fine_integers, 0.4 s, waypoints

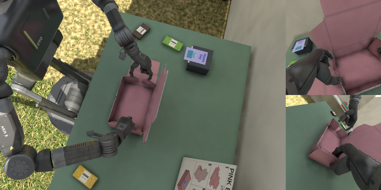R 439 -190 49, 17 8 -98, 7 99 9, 14, tips 14 35 123, 23 63 124, 6 64 124, -10 43 56, -22 42 51. L 431 63 98, 0 -40 -91, -100 -8 3, 48, tips 15 -4 124, 15 -90 124, 6 -44 74, -10 -40 66, -22 -39 59. Base. Camera 544 -383 1153, -7 32 -94, 96 29 3
43944,-18998,4908,1185,29652,1250,1378,1354,3463,12257,2291,6286,12441,572,6395,12353,-976,4348,5578,-2187,4157,5123,43134,6347,9776,20681,-18990,4018,4754,1536,-431,12368,1510,-8978,12373,583,-4392,7400,-999,-4007,6565,-2159,-3901,5932,0,0,0

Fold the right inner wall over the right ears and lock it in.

43821,-18942,4373,1189,29610,1148,1692,1362,3334,12259,2271,6493,12450,584,6598,12352,-985,4362,5555,-2134,4117,5161,43157,6613,8665,20428,-19350,4203,5175,1537,-190,12465,1511,-9259,12563,593,-4368,7439,-1008,-4039,6564,-2098,-3921,5881,-3,8,6
